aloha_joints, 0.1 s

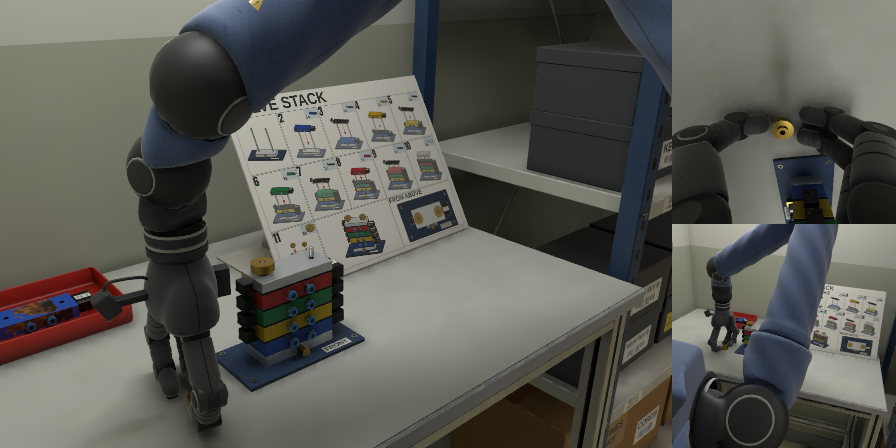R joints 140 13 -130 117 -46 32 -151, 640 4 2, 0 0 -100, 94 -35 0, 33, tips 0 -28 159, 15 27 160, -15 27 160. Torso joints 413. Base. Camera 152 331 427, 61 -71 -36, -76 -65 0
[2.448, 0.227, -2.274, 2.039, -0.795, 0.566, -2.628, 0.21, 0.000, -0.028, 0.159, 0.015, 0.027, 0.160, -0.015, 0.027, 0.160, 0.413, 0.000, 0.000, 0.000]

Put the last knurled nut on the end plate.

[2.448, 0.228, -2.275, 2.040, -0.795, 0.566, -2.630, 0.16, 0.000, -0.023, 0.159, 0.015, 0.021, 0.160, -0.015, 0.022, 0.160, 0.412, 0.000, 0.000, 0.000]
